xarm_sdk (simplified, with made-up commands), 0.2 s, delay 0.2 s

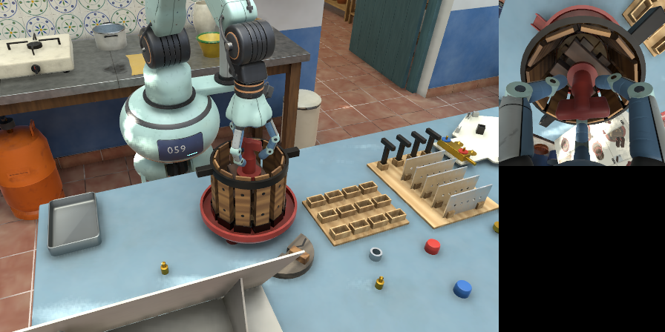R 449 82 187, 0 0 -100, 98 19 0, 44, tips 0 -31 145, 26 15 145, -26 15 145. Base. Camera 1129 -180 687, -75 29 -59, 36 93 1
arm.set_servo_cartesian([449.0, 82.1, 186.8, 179.9, -0.1, 101.0])
arm.set_gripper_position(265)
arm.move_thumb(0.0, -31.3, 145.2)
arm.move_index(25.6, 14.7, 144.8)
arm.move_middle(-25.7, 14.9, 144.6)
base.move(0.0, 0.0, 0.0)

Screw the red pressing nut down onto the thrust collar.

arm.set_servo_cartesian([449.3, 82.2, 162.9, 179.8, -0.1, 101.0])
arm.set_gripper_position(191)
arm.move_thumb(0.0, -29.0, 145.6)
arm.move_index(24.2, 13.4, 145.3)
arm.move_middle(-24.1, 14.1, 145.1)
base.move(0.1, 0.0, 0.0)
